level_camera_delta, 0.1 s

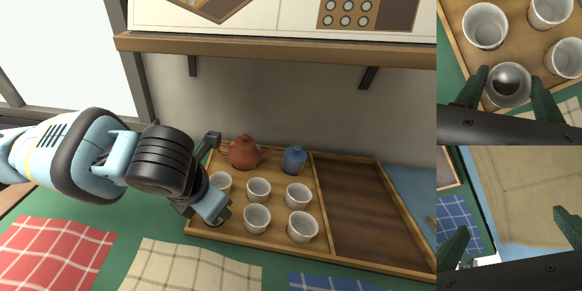R 522 178 48, 0 100 0, 98 0 -20, 110. L -7 363 239, 30 90 30, 71 0 -70, 54. Base. Head 12 40. Camera 1204, 0 64 76, 100 0 0

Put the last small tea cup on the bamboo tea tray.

R500500500 L500502500500500500497 B500500500
